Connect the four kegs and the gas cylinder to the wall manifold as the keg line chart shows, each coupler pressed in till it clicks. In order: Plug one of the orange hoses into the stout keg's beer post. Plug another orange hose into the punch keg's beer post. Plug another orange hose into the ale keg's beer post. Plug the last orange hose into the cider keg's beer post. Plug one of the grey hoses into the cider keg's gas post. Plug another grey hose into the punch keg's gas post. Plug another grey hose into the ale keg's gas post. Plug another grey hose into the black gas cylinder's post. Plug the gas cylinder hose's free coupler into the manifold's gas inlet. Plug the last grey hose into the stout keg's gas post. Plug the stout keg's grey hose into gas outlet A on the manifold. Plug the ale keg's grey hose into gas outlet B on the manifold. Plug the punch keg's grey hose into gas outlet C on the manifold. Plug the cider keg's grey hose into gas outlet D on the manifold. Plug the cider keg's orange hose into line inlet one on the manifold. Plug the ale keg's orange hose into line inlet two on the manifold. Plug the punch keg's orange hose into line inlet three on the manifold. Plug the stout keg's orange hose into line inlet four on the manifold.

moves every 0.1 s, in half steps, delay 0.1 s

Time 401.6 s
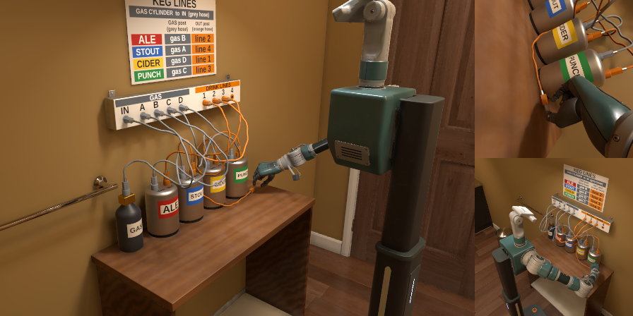C519 R522670659463584539408473471012t516528625i515567626m506543574r490540566l479539559e627591626

R479524515
R486522507503500499500
R498514499504508495500
R505504487506520491500
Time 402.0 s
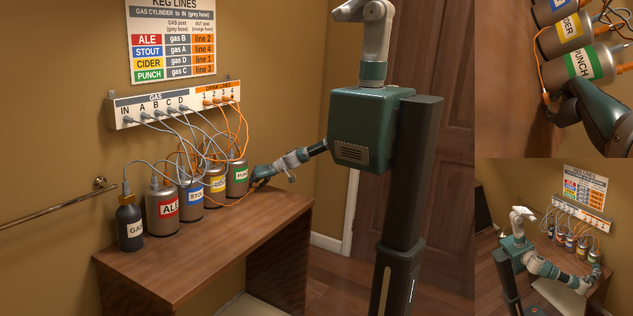C519 R518675662462584538409473469012t516528625i515567626m506543574r490540566l479539559e620595624

R510498480507528488500
R512498475507532483500
R513496477507534481500
R514498475507536481500
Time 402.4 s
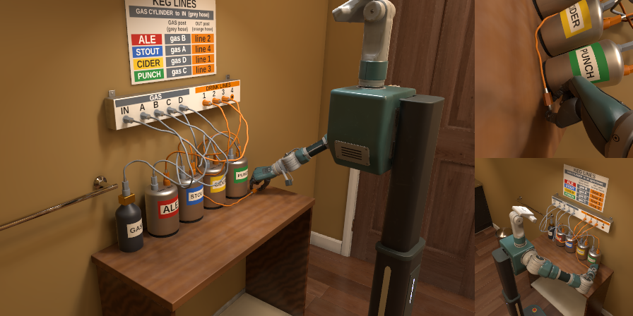C519 R520675659477585547403482484012t516528625i515567626m506543574r490540566l479539559e619589627

R515500474507536481500
R516498472507536481500
R516496472509534482500
R514498471508534484500
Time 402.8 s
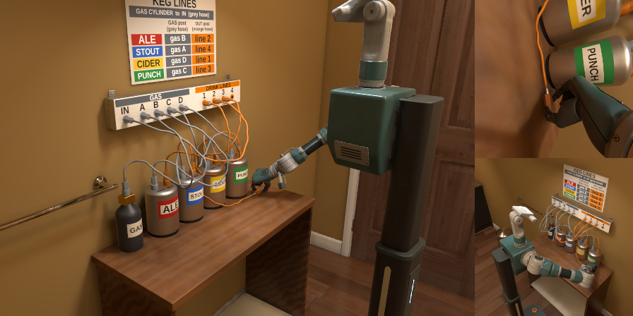C519 R524675655500584554401495509012t516528625i515567626m506543574r490540566l479539559e613584629

R514498471507534483500e457504494
R512498470507534481500
R509496471507534481500
R507496472507534483500
